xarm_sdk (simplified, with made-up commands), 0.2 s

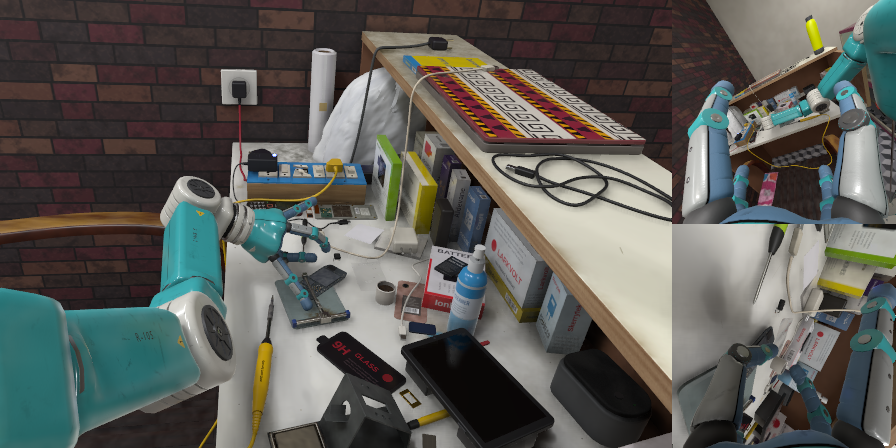R 584 -547 48, 11 -88 -46, -43 -46 78, 23, tips 0 -18 123, 96 0 109, 0 18 123, -98 0 107. L 338 62 346, 8 -99 -7, -95 -10 31, 126, tips 0 73 123, 73 0 123, 0 -73 123, -73 0 123. Camera -131 -443 528, 85 -16 -51, -14 -99 7
right.set_servo_cartesian([583.9, -546.6, 47.7, 120.4, -25.5, -6.9])
right.set_gripper_position(152)
right.move_thumb(0.0, -17.8, 123.3)
right.move_index(96.3, 0.0, 108.5)
right.move_middle(0.0, 18.2, 123.1)
right.move_ring(-97.6, 0.0, 107.1)
left.set_servo_cartesian([337.6, 62.0, 345.9, 102.6, -71.6, -7.2])
left.set_gripper_position(850)
left.move_thumb(0.0, 72.7, 123.1)
left.move_index(72.8, 0.0, 123.1)
left.move_middle(0.0, -72.8, 123.1)
left.move_ring(-72.8, 0.0, 123.1)

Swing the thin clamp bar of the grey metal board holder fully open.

right.set_servo_cartesian([585.2, -549.5, 41.1, 120.2, -27.7, -6.3])
right.set_gripper_position(146)
right.move_thumb(0.0, -17.6, 123.2)
right.move_index(96.0, 0.0, 108.1)
right.move_middle(0.0, 17.1, 123.1)
right.move_ring(-92.1, 0.0, 110.6)
left.set_servo_cartesian([338.9, 61.0, 345.4, 102.8, -71.6, -7.4])
